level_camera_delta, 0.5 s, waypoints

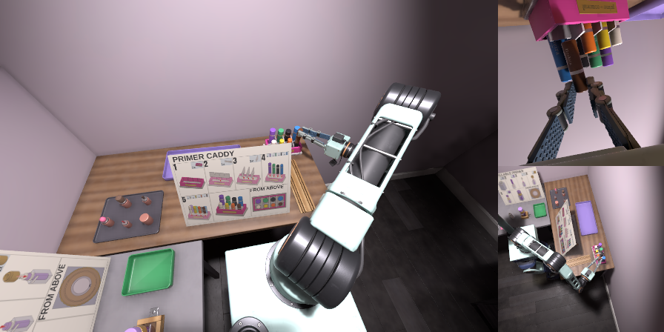R 252 588 616, -75 12 65, -65 0 -76, 21. Base. Head -10 54. Camera 734, 0 81 59, 100 0 0

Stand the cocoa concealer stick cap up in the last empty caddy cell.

R501554499499501500479 B500500500 E500500
